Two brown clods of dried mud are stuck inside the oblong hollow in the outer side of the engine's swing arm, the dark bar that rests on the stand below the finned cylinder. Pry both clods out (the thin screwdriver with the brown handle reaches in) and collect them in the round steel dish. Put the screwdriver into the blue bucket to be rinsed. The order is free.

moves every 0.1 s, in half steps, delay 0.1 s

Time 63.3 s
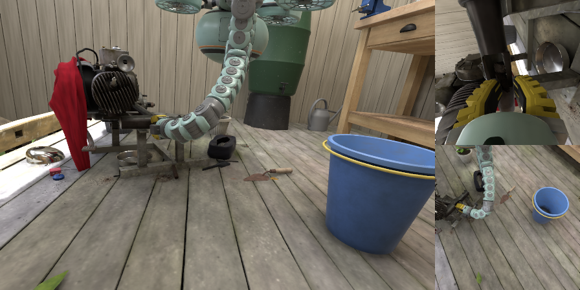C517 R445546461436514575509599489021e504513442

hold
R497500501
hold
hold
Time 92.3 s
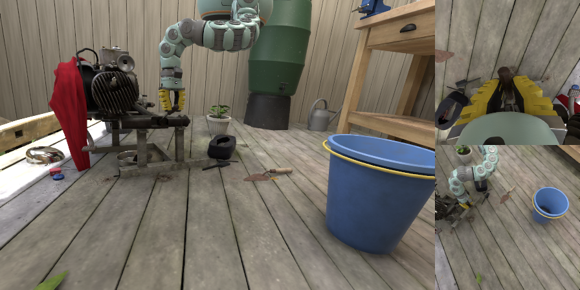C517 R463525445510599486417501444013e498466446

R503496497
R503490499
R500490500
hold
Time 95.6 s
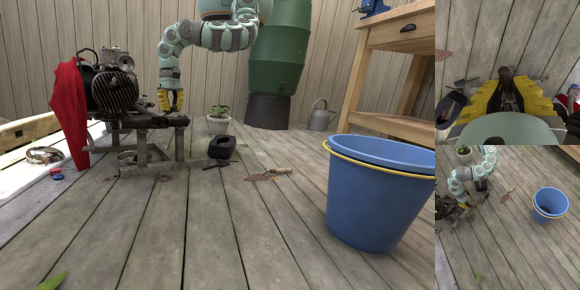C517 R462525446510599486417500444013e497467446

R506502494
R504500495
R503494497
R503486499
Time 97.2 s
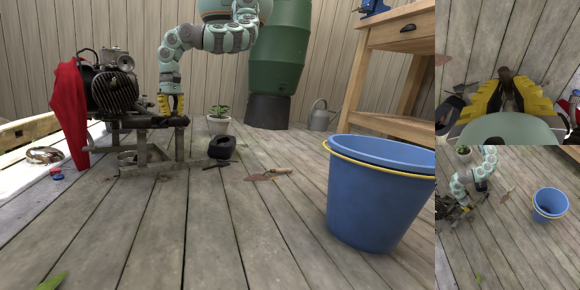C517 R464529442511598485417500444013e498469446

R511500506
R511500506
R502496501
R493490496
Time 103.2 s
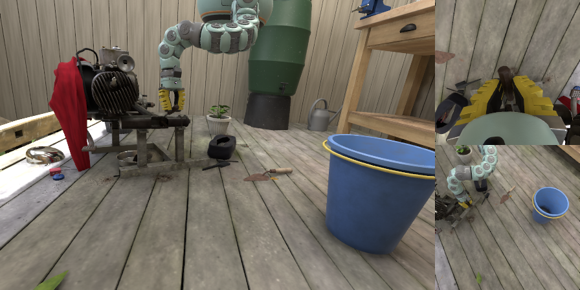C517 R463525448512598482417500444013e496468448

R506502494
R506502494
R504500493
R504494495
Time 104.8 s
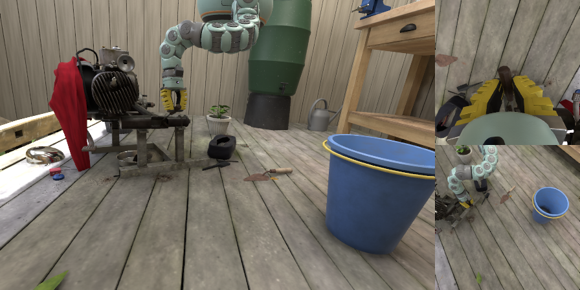C517 R465525447514597479417500444013e497468448

R503496497
R503490499
R500490500498500499500
hold
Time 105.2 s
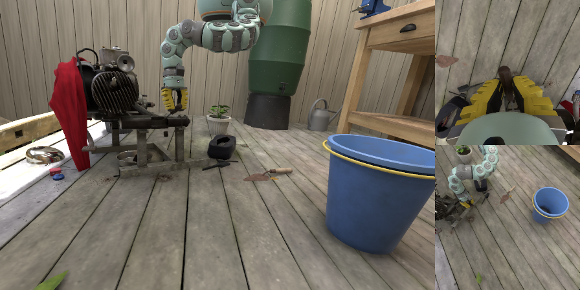C517 R466524446515597479417500444013e498467448

R498498499
hold
hold
hold
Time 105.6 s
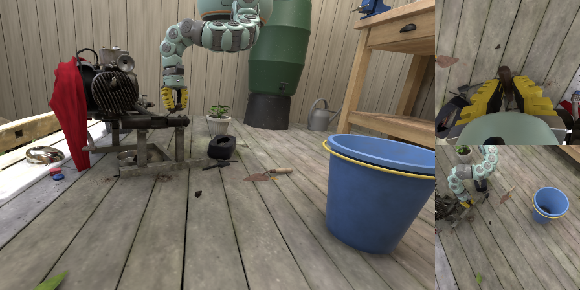C517 R466524446515596478417500444013e497467448

hold
R511490480502500501500
R523480461504500501500e534488480
R539468439505500504500e551484473
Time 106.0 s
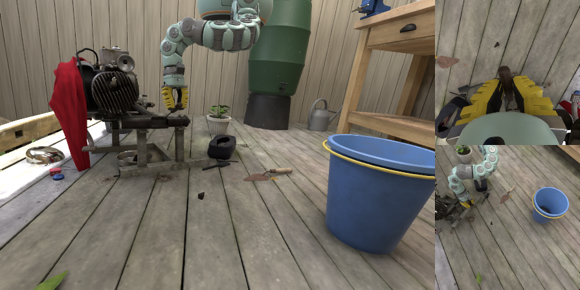C517 R467522444515597479417500444013e498466447

R549460430505500504500e559482473
R552454418504498501500e558476471
R553452410e552478471
R552454401499500497500e542480470
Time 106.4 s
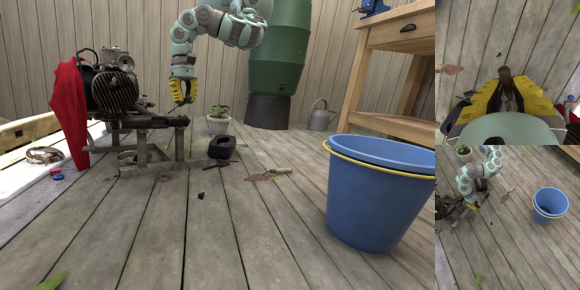C517 R476514429512597481417500444013e509462442

R551456397495500496500e533480471
R554460396493500496500e528480472
R561462400493500496500e530482474
R569464407493500496500e533484477
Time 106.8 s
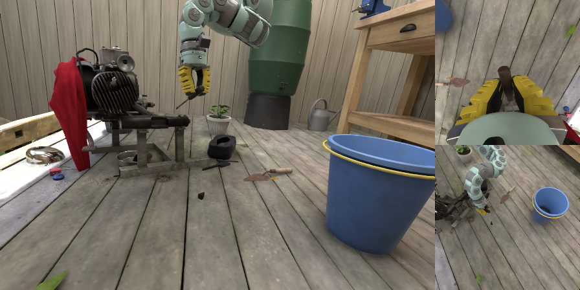C517 R487506409515597479417500444013e516458436

R575466413493500496500e534486480
R583470420493500496500e539486484
R588472424493500496500e539488485
R597476431493500496500e541494490
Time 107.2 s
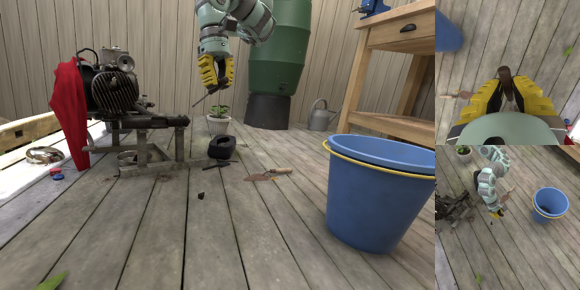C517 R503499392517595475417500444013e523455431

R602480439493500496500e544496494
R608482447493500496500e547496497
R612484455493500496500e549496499
R613488464493500496500e549500506
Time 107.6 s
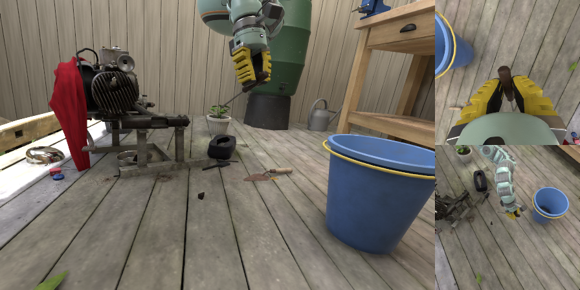C517 R523495380520594471417500444013e532454430

R615490471491500495500e548502508
R618494480493500496500e553498513
R622498488493498496500e552502515
R621498496493500496500e547504516
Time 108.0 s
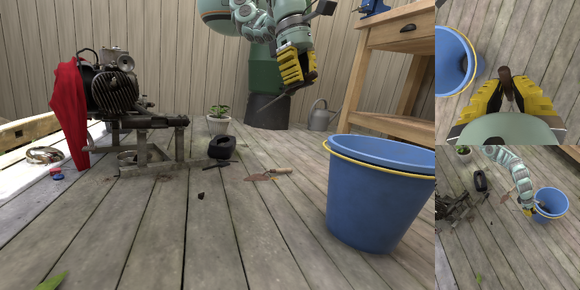C517 R547493374523592467417500444013e542454431

R621500502493500496500
R621504511493500496500
R618506518493500496500
R616508526495500496500
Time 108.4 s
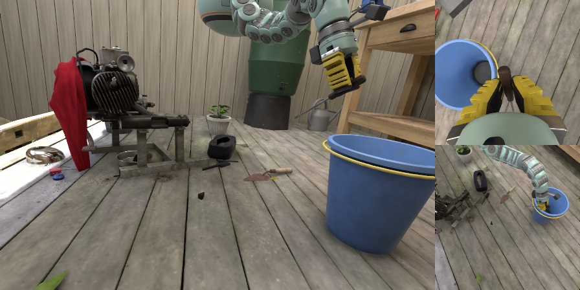C517 R571494375525590464418500443013e551453434

R616506530495500496500e546508521
R615506536495500496500e542510525
R613508540493500496500
R606520542495500496500
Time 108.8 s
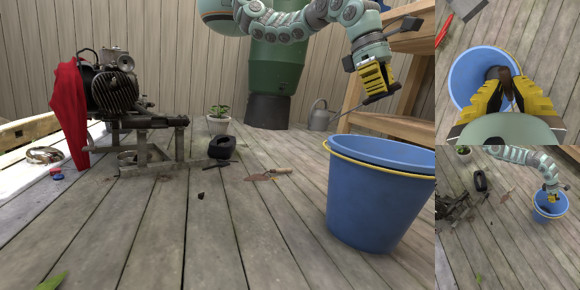C517 R594495381527588461418500443013e560454438

R598530541495500496500
R568548529
R537570516
R507584504498500499500
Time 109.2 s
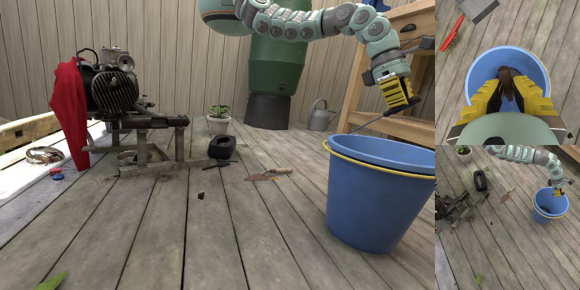C517 R612502388529586458417500444013e566454439

R497588501
R496586501
R496586501
R496568499
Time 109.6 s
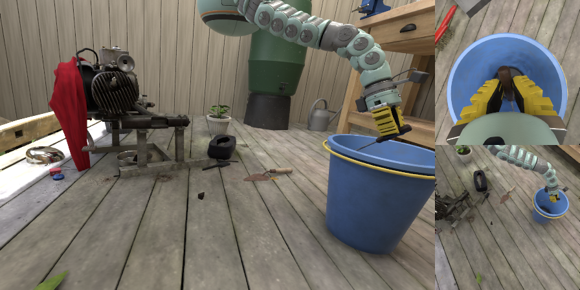C517 R612520389529586458417500443013e566459434

R494544498
R496530501502500501500e516504497
R494530504e518510508
R498518499499500502500e518510515
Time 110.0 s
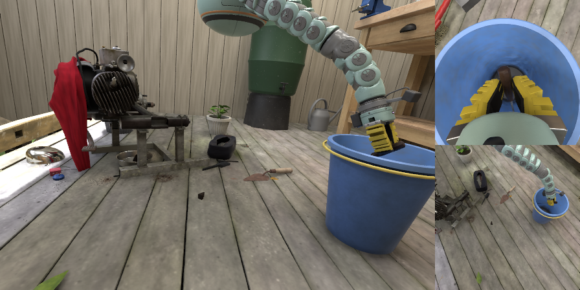C517 R612529389529586459418501443013e569460431

Re511504510
hold
R501498496498500499500
R499500497
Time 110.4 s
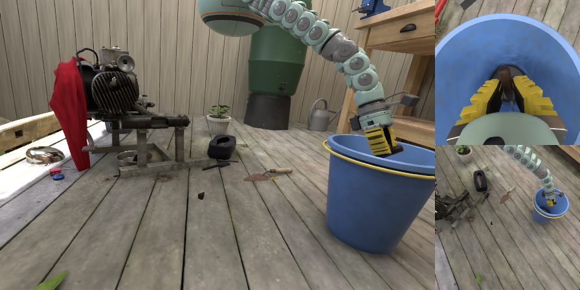C517 R612530389529586458418501443013e572461433

hold
hold
hold
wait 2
R498502499e494510504
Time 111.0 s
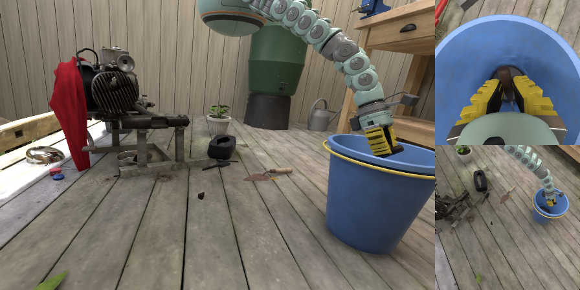C517 R612530389530586458418501443013e572460432

Re492512504
R498500499
Re500500500
hold
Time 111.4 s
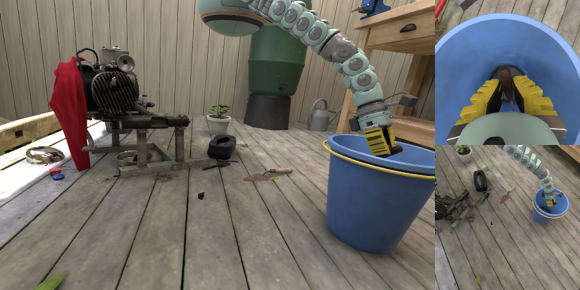C517 R611531389529586458417501444013e572461433

hold
R503492497e509486492
R509482492e506484489
R512478489501500498500e499490491
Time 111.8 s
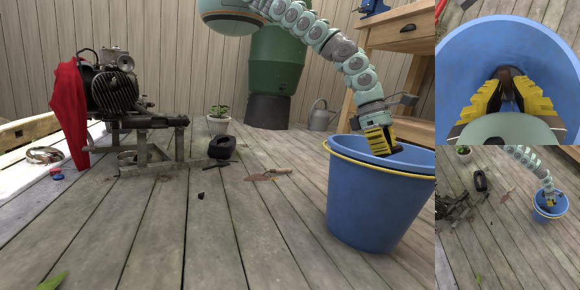C517 R612530389529586458418501443013e572461433

Re495500496
hold
hold
hold
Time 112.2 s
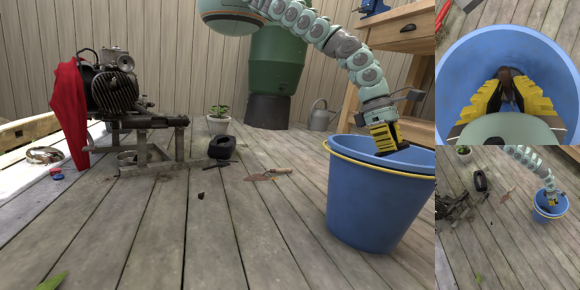C517 R613528387530586458418501443013e572460432

hold
R501504498
R501514498e500516500
R500530500e500530500
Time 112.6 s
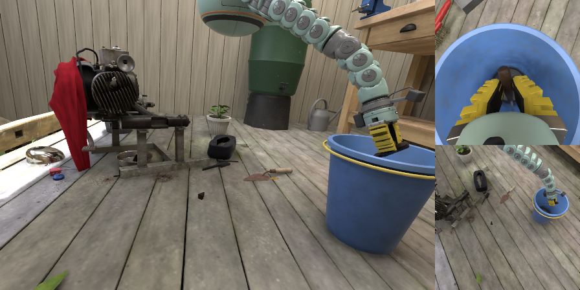C517 R613528387530586458418501443013e572460432

R499546502e503544503
R499558502e502554507
R502560501e465600530
R503554499e504542499
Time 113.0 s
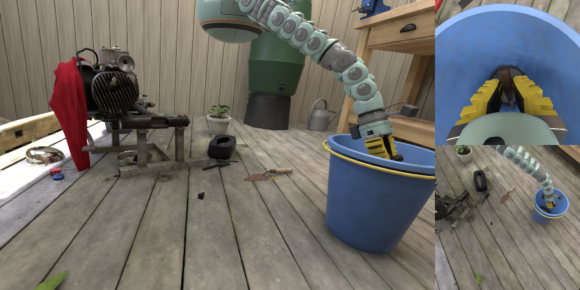C517 R613538388530586458418501443013e572468432

R501552498e506538496
R505548497e510534495
R504548495e500548500
R503550497e497554501
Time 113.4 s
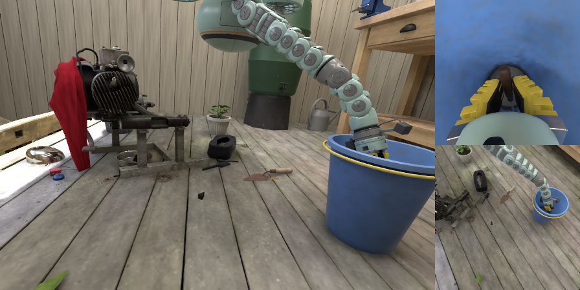C517 R613548388531585458418502443013e572478432

R501552498e492562506
R500554500e500548500
R501546498e504538495
R505528497e503526491
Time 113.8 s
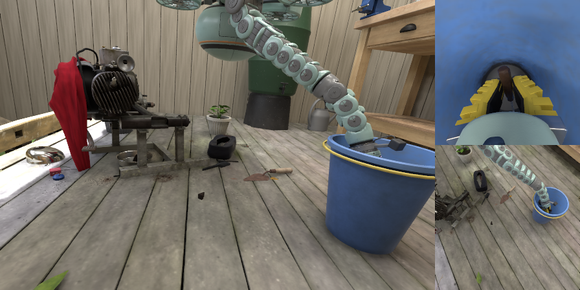C517 R613558388531585458418502443013e571489433

R503512497e498514493
Re499502497
hold
hold
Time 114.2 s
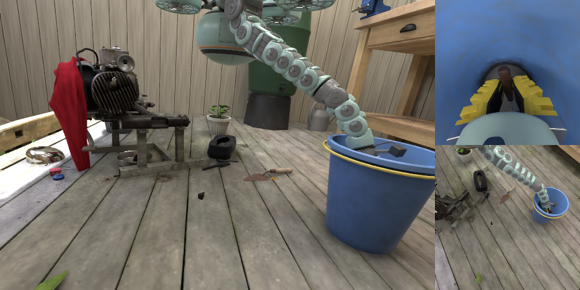C517 R613560387530586458417501444013e572493432

hold
hold
R500500500500500500514
hold
hold
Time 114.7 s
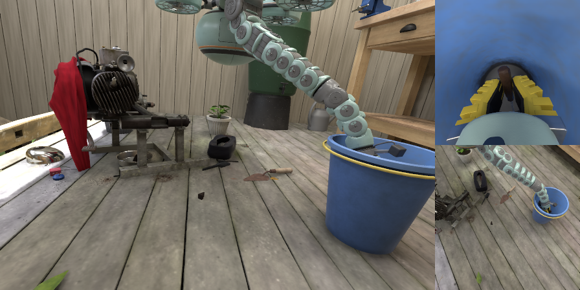C517 R613560387530586458417501444013e571493432

hold
hold
hold
hold
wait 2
